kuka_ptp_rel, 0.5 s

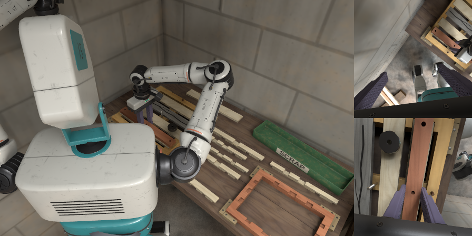R joints 116 28 -112 105 -70 76 25, 425 -102 48, 0 0 -100, -71 70 0, 36. L joints 157 16 -130 69 -29 105 -143, 415 149 365, 0 0 -100, 0 -100 0, 128. Torso joints 211. Base. Camera -392 -208 858, 72 -3 -69, -4 -100 -1

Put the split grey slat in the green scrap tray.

R: PTP_REL {A1 0.24, A2 0.01, A3 0.22, A4 -0.16, A5 0.31, A6 0.34, A7 -0.14}
R: GRIP(51.6)
